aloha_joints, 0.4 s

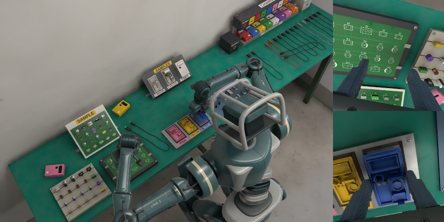R joints 90 32 -85 117 92 -95 -95, 369 -83 54, 1 -1 -100, 0 -100 1, 53. L joints 125 89 -104 129 -91 101 -142, 344 392 133, 22 14 -97, -1 99 14, 60. Torso joints 262. Base. Camera -361 623 1474, 49 -33 -81, -60 -80 -3
[2.187, 1.562, -1.817, 2.251, -1.580, 1.770, -2.487, 0.55, 1.570, 0.566, -1.486, 2.049, 1.602, -1.651, -1.655, 0.48, 0.262, 0.000, 0.000, 0.000]

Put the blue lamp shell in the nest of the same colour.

[2.187, 1.562, -1.817, 2.251, -1.580, 1.770, -2.487, 0.55, 1.560, 0.567, -1.492, 2.047, 1.594, -1.645, -1.657, 0.45, 0.262, 0.000, 0.000, 0.000]
